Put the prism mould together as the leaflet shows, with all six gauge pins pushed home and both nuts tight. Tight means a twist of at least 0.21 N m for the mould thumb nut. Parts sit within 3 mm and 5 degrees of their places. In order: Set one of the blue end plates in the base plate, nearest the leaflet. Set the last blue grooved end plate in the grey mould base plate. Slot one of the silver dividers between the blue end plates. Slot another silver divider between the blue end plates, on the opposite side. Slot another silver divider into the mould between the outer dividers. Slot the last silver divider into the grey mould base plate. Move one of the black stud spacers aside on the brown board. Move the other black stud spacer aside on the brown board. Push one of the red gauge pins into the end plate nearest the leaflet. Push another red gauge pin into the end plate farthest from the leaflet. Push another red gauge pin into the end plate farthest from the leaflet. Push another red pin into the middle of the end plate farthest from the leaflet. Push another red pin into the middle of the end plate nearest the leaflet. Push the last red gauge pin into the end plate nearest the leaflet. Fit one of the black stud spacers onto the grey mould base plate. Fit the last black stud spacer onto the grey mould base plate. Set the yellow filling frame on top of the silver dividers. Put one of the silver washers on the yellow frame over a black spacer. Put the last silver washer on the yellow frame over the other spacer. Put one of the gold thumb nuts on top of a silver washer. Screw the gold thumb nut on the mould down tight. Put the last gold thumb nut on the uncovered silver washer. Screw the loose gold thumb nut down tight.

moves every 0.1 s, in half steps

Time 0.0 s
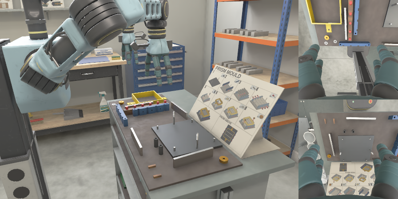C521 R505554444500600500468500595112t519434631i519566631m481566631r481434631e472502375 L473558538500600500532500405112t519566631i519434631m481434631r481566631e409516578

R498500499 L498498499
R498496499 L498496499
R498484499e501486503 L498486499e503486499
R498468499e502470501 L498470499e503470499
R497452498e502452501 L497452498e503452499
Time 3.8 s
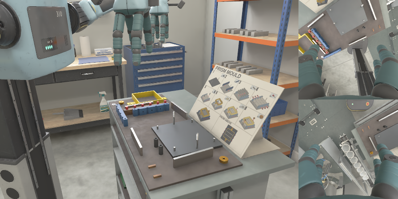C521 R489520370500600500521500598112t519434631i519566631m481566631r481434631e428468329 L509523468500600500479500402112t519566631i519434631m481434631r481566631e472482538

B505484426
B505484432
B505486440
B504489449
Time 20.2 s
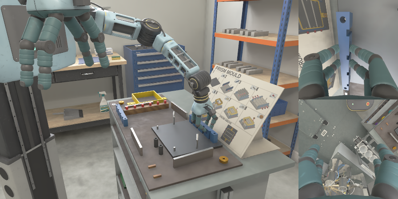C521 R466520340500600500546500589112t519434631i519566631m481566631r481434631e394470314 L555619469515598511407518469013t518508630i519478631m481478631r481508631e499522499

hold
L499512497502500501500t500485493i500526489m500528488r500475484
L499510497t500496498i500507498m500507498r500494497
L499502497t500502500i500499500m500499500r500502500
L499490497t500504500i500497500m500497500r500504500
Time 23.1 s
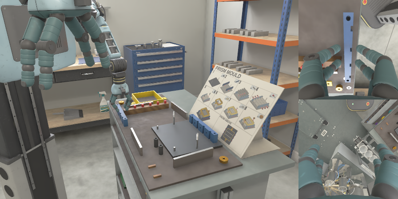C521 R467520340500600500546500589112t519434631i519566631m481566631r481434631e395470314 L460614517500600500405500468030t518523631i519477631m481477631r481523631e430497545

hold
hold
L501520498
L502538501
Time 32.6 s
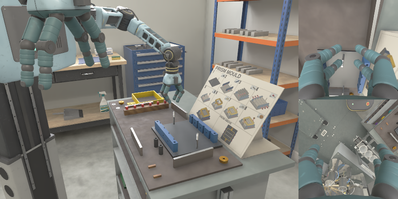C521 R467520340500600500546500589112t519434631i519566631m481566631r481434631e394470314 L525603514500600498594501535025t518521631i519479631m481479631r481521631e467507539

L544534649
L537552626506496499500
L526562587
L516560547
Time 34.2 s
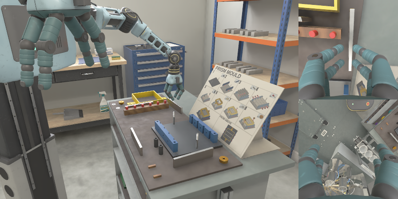C521 R466520340500600500546500589112t519434631i519566631m481566631r481434631e394470314 L529612547500600500593500538015t518515631i519484631m481485631r481515631e471509536

L481508554
L489514526500500500500i500498501
hold
hold
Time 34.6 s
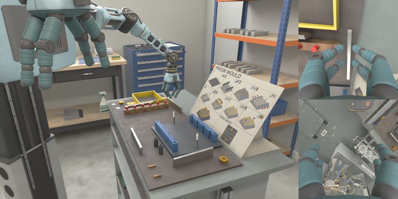C521 R467520340500600500546500589112t519434631i519566631m481566631r481434631e394470314 L528614555500600499592500538015t518515631i519484631m481485631r481515631e471509536

hold
hold
hold
hold
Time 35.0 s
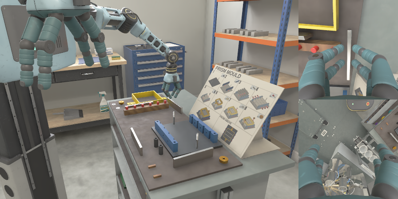C521 R466520340500600500546500589112t519434631i519566631m481566631r481434631e394470314 L527614555500600500592500538015t518515631i519484631m481485631r481515631e471509536

L498516496
L498534499
L499546497
L499546494
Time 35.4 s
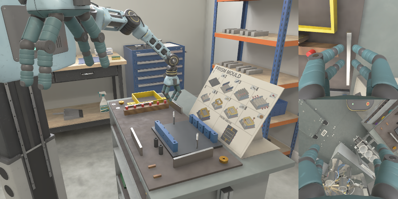C521 R467520340500600500546500589112t519434631i519566631m481566631r481434631e394470314 L528619556500600499592500538015t518515631i519484631m481485631r481515631e474512534

L497532493
hold
hold
hold
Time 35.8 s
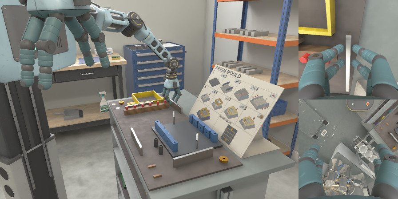C521 R467520340500600500546500589112t519434631i519566631m481566631r481434631e394470314 L528622556500600500592500538015t518515631i519484631m481485631r481515631e477514532

hold
hold
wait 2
L497496493
hold
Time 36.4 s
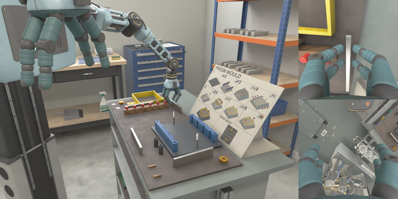C521 R467520340500600500546500589112t519434631i519566631m481566631r481434631e394470314 L528622556500600500592500538015t518515631i519484631m481485631r481515631e477514532

hold
hold
L495496492t500495500i500505500m500505500r500495500
hold
Lt500494500i500505500m500505500r500495500
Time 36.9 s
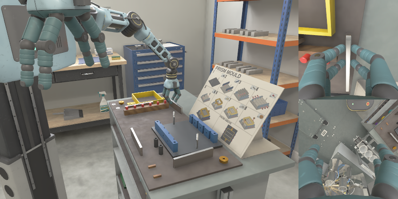C521 R467520340500600500546500589112t519434631i519566631m481566631r481434631e394470314 L528622556500600500593500538008t518511632i519488631m481488632r481512631e477514532

Lt500499500i500505500m500501500r500495500
L496496491t500494498i500508497m500509497r500492497
Lt500485492i500522488m500523488r500478488
Lt500476486i500533478m500534478r500467478
Lt500475485i500535475m500536475r500465475
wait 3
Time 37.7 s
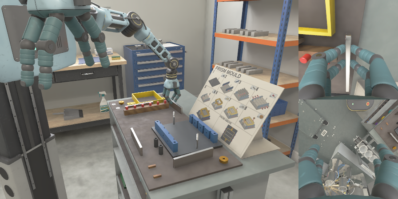C521 R467520340500600500546500589112t519434631i519566631m481566631r481434631e394470314 L528623556500600499593500538003t518509630i519490631m481490631r481509631e477514532

Lt501477486
L496486491
L496474491
L497450489502502501500
L497422486502506501500
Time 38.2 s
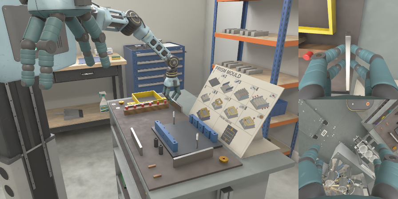C521 R467520340500600500546500589112t519434631i519566631m481566631r481434631e394470314 L528619556500600500593500537003t519509630i519490631m481490631r481509631e475512533

L500396469500516500500
L502382447500532500500
L507392420500552500500
L512418397499570502500
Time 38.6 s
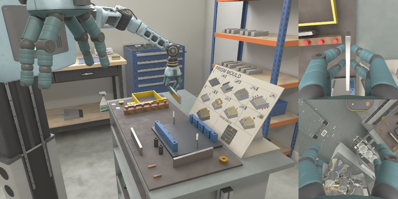C521 R466520340500600500546500589112t519434631i519566631m481566631r481434631e394470314 L529602548500600502598499520003t519509630i519490631m481490631r481509631e465506540

L515452380499580502500
L516478371498586503500
L518492368497588501500
L516496367497590501500
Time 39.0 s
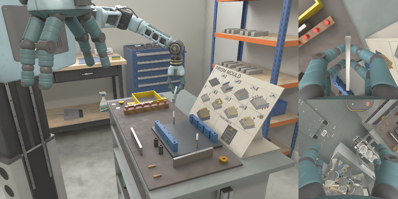C521 R467520340500600500546500589112t519434631i519566631m481566631r481434631e394470314 L531598532500600502598500480003t519509630i519490631m481490631r481509631e466506539

L516498367497590501500
L513498367499588502500
L513500367499588502500
L515504368499588502500
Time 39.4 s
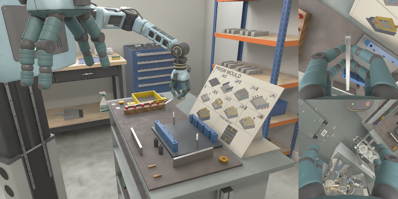C521 R467520340500600500546500589112t519434631i519566631m481566631r481434631e394470314 L534598509500600502572501431003t519509630i519490631m481490631r481509631e473508535

L515512373498584503500
L515526385499578502500
L510540407499564502500
L505550438499542502500e532512471
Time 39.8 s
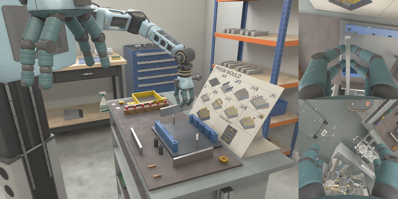C521 R467520340500600500546500589112t519434631i519566631m481566631r481434631e394470314 L536603492500600502538501408003t519509630i519490631m481490631r481509631e482511528

L503544464497522501500t499478487m500535474
hold
hold
L500502496
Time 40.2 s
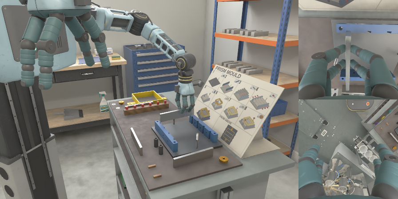C521 R467520340500600500546500589112t519434631i519566631m481566631r481434631e394470314 L537607489501600501532500405003t518509630i519490631m481490631r481509631e485512525

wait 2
L499500497501500503500
hold
L500500496502500504500
L501502494507500507500
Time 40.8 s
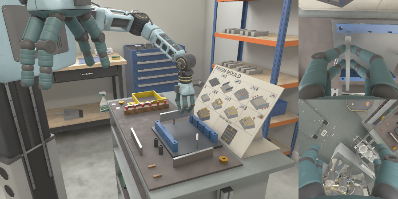C521 R467520340500600500546500589112t519434631i519566631m481566631r481434631e394470314 L537607489500600501532501405003t518509630i519490631m481490631r481509631e486512524

L502504492512500507500
L502506492515500509500
L502506492514500508500
L501506494
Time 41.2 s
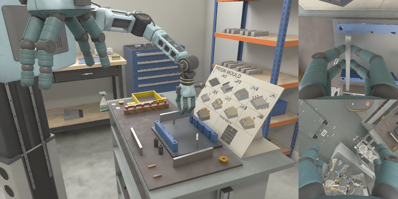C521 R467520340500600500546500589112t519434631i519566631m481566631r481434631e394470314 L537608489496600508532509406003t518509630i519490631m481490631r481509631e489513521

L500506496
L498506496
hold
L499502494
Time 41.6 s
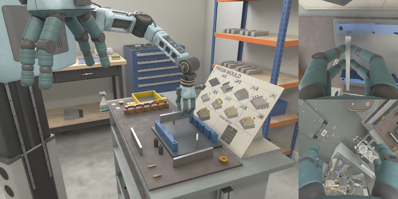C521 R467520340500600500546500589112t519434631i519566631m481566631r481434631e394470314 L537609489495599509532510406003t518509630i519490631m481490631r481509631e489514520

L500502493499500502500
L501502494498500503500
L501502494
L501500494
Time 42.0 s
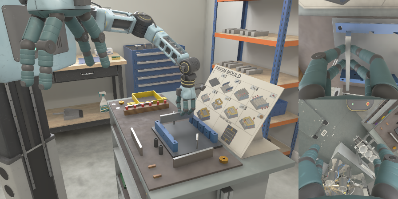C521 R467520340500600500546500589112t519434631i519566631m481566631r481434631e394470314 L537610488495599509532510406003t518509630i519490631m481490631r481509631e490514519

L501500494
L501500494497500501500
L500500496494500501500t501478488r500466475
L501502498493500500500
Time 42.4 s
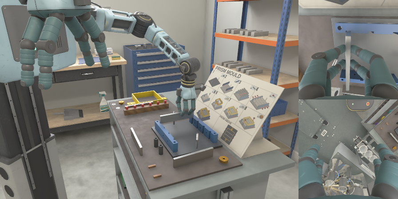C521 R467520340500600500546500589112t519434631i519566631m481566631r481434631e394470314 L537610488494600508532509406003t518509630i519490631m481490631r481509631e490514519

L501504498491500499500
L500506500491500499500
L500508500492500498500
L497512501492500498500
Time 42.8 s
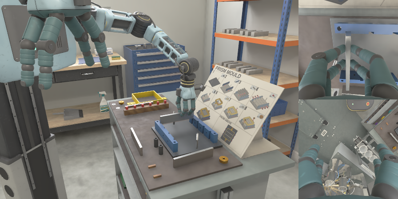C521 R467520340500600500546500589112t519434631i519566631m481566631r481434631e394470314 L537611489496600503532505405003t519509630i519490631m481490631r481509631e488514521

L497514501
L498514499
L499514497497500501500
L499514497
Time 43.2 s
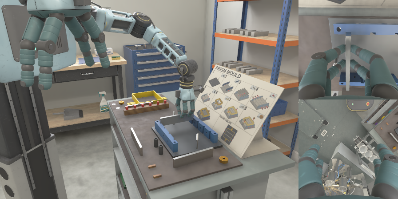C521 R467520340500600500546500589112t519434631i519566631m481566631r481434631e394470314 L537614489497600501532502405003t519509630i519490631m481490631r481509631e488515521

L499514497
L499514497
L499514497
L499514497
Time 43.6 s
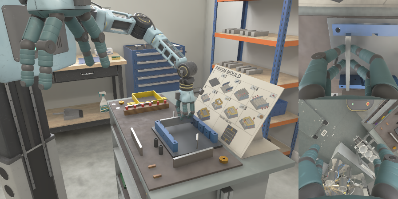C521 R467520340500600500546500589112t519434631i519566631m481566631r481434631e394470314 L537616489497600500532501405003t519509630i519490631m481490631r481509631e488516520

L500514496
L500514496
L500514496
L499514497
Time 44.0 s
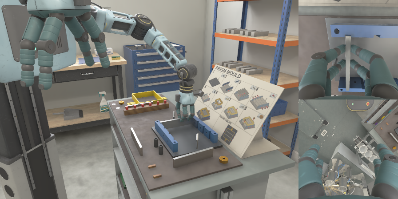C521 R467520340500600500546500589112t519434631i519566631m481566631r481434631e394470314 L537619489497600500532501405003t519509630i519490631m481490631r481509631e489517519

L499512497
hold
hold
hold
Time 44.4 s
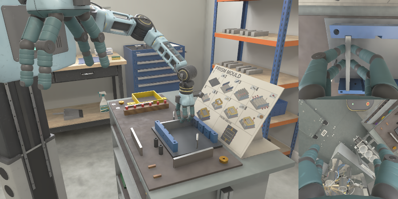C521 R466520340500600500546500589112t519434631i519566631m481566631r481434631e394470314 L537620489497600500532501405003t519509630i519490631m481490631r481509631e489517519

hold
Lt500485493i500526484m500527484r500474484
L499502497t500495498i500508496m500508496r500492496
L499496497t500501500i500499500m500499500r500501500
L500486496t500503500i500497500m500497500r500503500
L499466494502502501500t500505500i500495500m500495500r500506500
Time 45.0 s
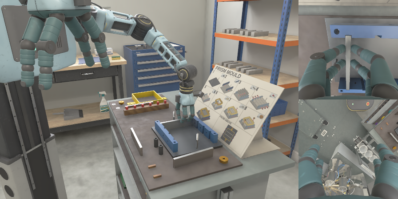C521 R467520340500600500546500589112t519434631i519566631m481566631r481434631e394470314 L537619489497600500532501405009t519512631i519487631m481487631r481512631e489517519

L490448489500508500500t500507500i500494500m500494500r500507500
L467446470500528500500t500505500r500505500
L442454450498552499500
L416470427498574499500i500499500m500499500
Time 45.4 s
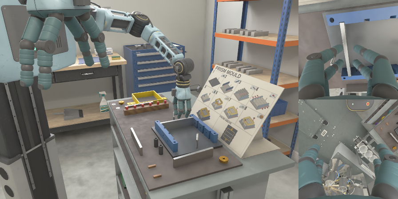C521 R466520340500600500546500589112t519434631i519566631m481566631r481434631e394470314 L531610485498600501516501401020t519518631i519482631m481482631r481518631e486514523

L400484415497588501500
L391496410497596501500
L386500406499600502500
L386502406499602502500
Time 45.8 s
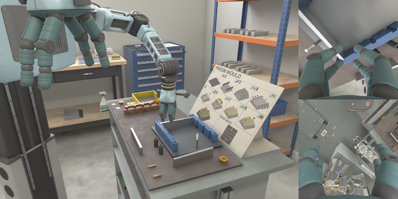C521 R466520340500600500546500589112t519434631i519566631m481566631r481434631e394470314 L514609471499600501464501407020t519518631i519482631m481482631r481518631e485514524

L384504405499600502500e509506489
L386506406497600501500e516504482
L388508408497598501500e522508471
L395512412498594499500e525516464
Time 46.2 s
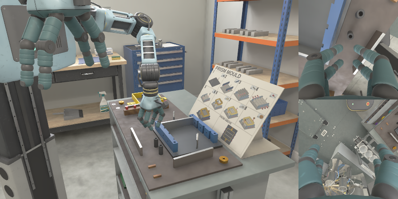C521 R467520340500600500546500589112t519434631i519566631m481566631r481434631e394470314 L496609456500600501421500439020t519518631i519482631m481482631r481518631e490515519

L406520421500584500500
L431532441499562502500
L456538461499540502500
L478532479
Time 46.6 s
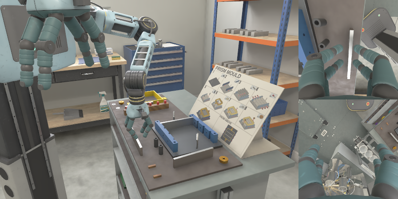C521 R466520340500600500546500589112t519434631i519566631m481566631r481434631e394470314 L485614448500600501405500469020t519518631i519482631m481482631r481518631e495520509

hold
hold
hold
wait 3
L504504498
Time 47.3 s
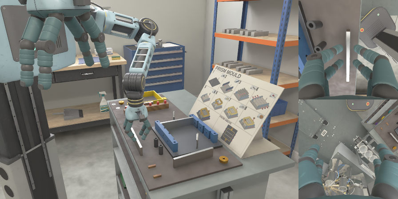C521 R467520340500600500546500589112t519434631i519566631m481566631r481434631e394470314 L484615447500600500404500471020t519518631i519482631m481482631r481518631e495521508

L504506498
hold
hold
hold
L500520496
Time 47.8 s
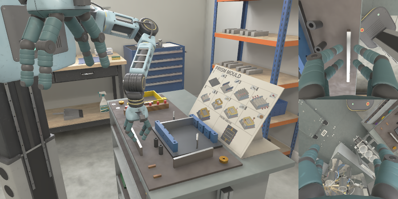C521 R467520340500600500546500589112t519434631i519566631m481566631r481434631e394470314 L484615447500600500404500471020t519518631i519482631m481482631r481518631e495522508

L499536497
L499548497
L501546498
L502534497
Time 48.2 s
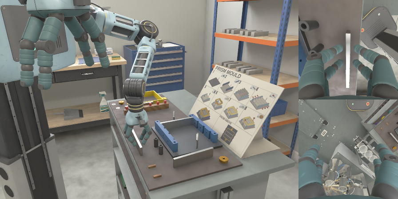C521 R467520340500600500546500589112t519434631i519566631m481566631r481434631e394470314 L484621447500600501404500471020t519518631i519482631m481482631r481518631e495524506

L502520497
hold
hold
hold
Lt500496500i500505500m500505500r500495500
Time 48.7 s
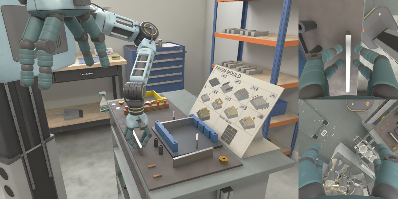C521 R467520340500600500546500589112t519434631i519566631m481566631r481434631e394470314 L484623447500600500404500471020t519518631i519482631m481482631r481518631e495525505

hold
Lm500505500r500495500
Lt500496500i500505500m500505500r500495500
Li500505500m500505500r500495500
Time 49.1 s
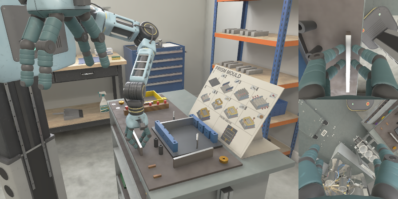C521 R467520340500600500546500589112t519434631i519566631m481566631r481434631e394470314 L484623447500600500404500471011t519514631i519487631m481487631r481513631e495525505

Lt500496500i500505500m500505500r500495500
Lt500500501i500501499m500502499r500499499
Lt500492496i500515493m500516492r500485492
Lt500482491i500528484m500529483r500472483
Lt500476485i500536475m500536474r500463474
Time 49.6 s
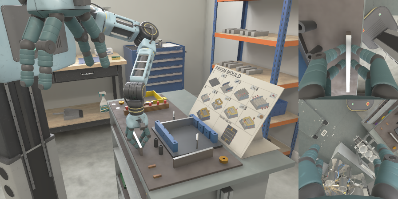C521 R467520340500600500546500589112t519434631i519566631m481566631r481434631e394470314 L484623447500600500404500471004t519510630i519490631m481490631r481510630e495525505

Lt500478487
Li500534476m500535475r500465475
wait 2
L501498498
L501486498
L504468498
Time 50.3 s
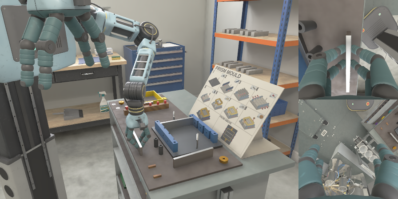C521 R467520340500600500546500589112t519434631i519566631m481566631r481434631e394470314 L484623447500600501404500471003t519510630i519490630m481490631r481510630e495525505

L511438497500494500500
L525414497500484500500
L557404500501462498500
L585412503503440499500
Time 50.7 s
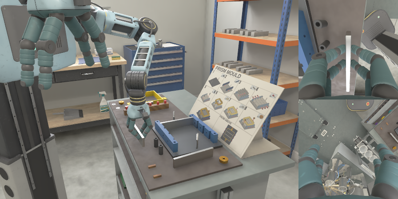C521 R467520340500600500546500589112t519434631i519566631m481566631r481434631e394470314 L487611448500600500407500464003t519510630i519490630m481490631r481510630e494520510

L612438505502422501500
L625464507502412501500
L631484508502408501500
L631494508501408498500e500486504
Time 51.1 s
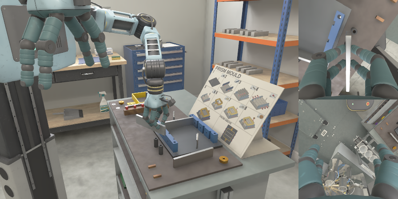C521 R467520340500600500546500589112t519434631i519566631m481566631r481434631e394470314 L505604449500600500432500427003t519510630i519490630m481490631r481510630e494516513

L631498508501408498500
L631498508501408498500
L630498510501406498500
L631498508500408500500
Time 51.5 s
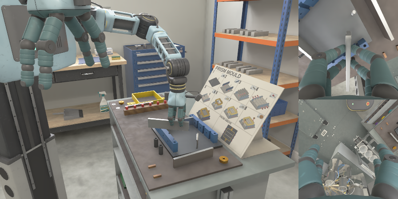C521 R467520340500600500546500589112t519434631i519566631m481566631r481434631e394470314 L526603451500600500476500403003t519510630i519490630m481490631r481510630e496516509

L624504508500412500500
L615508507500420500500
L588518505501438498500
L562524503501456498500
